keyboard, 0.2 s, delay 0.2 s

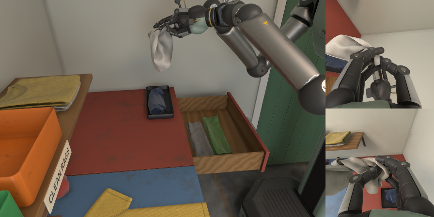R -24 273 1016, -94 34 -8, -9 -1 100, 0, tips 0 -3 141, 23 1 143, 0 14 148, -23 1 143. L 22 218 897, -85 24 47, -11 -95 29, 0, tips 0 0 140, 23 1 143, 0 -15 148, -23 0 143. Base. Camera 1511, -1 54 84, 100 3 0

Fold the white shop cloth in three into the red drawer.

-
